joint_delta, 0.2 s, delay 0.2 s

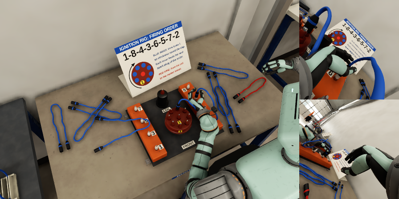R joints -4 69 14 101 -54 67 84, 418 -362 213, 37 59 -72, 34 64 69, 22, tips 13 22 105, 20 57 106, 5 57 105. L joints 17 -1 -39 97 -52 -46 170, 517 -47 127, 70 -71 3, -71 -70 4, 19, tips 13 -24 104, 21 -56 105, 5 -56 106. Torso joints 259. Base. Camera 5 449 1052, 52 -23 -83, -44 -90 -3

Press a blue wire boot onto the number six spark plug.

Rt500500500i500500500m500500500 L501500500511515492478506t499504501i499498500m500499499 B500500500
